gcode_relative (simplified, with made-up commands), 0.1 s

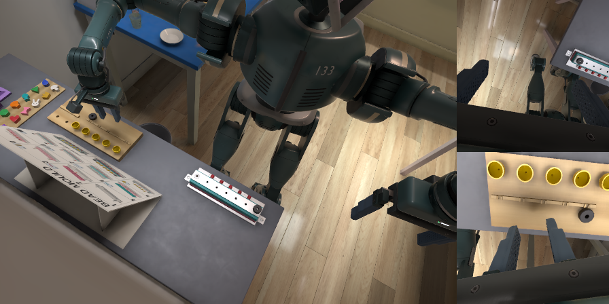R 277 -462 96, 0 1 -100, 17 -99 -1, 35. L 416 242 359, 0 1 -100, 0 -100 -1, 110. Base. Camera 635 -37 773, -50 -6 -86, -34 93 13

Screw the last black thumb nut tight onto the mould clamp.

T1 G91 G1 X-4.1 Y-21.5 Z-1.0 A-0.2 B0.0 C-0.1 S35.3
